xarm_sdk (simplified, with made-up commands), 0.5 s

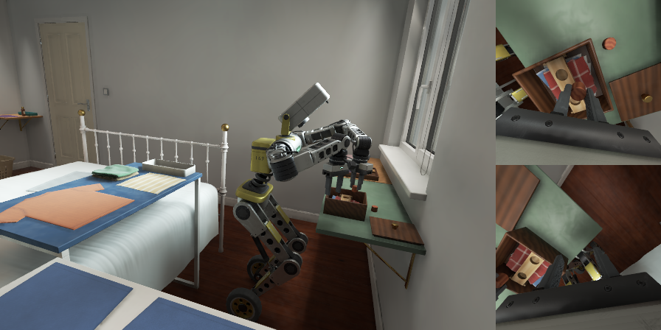R 315 -289 909, 0 0 -100, -60 -80 0, 56. L 413 -95 885, 0 1 -100, 79 -61 -1, 27. Base. Camera 315 -1432 1287, -30 92 -26, 94 33 6
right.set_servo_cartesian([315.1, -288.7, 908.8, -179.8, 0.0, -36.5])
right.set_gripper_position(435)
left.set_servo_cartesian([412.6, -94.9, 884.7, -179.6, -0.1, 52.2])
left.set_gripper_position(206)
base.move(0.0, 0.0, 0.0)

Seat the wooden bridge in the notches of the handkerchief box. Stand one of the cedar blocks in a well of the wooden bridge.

right.set_servo_cartesian([294.4, -349.2, 916.8, -180.1, -0.1, -17.2])
left.set_servo_cartesian([410.9, -107.3, 884.9, -179.9, 0.0, 52.3])
left.set_gripper_position(137)
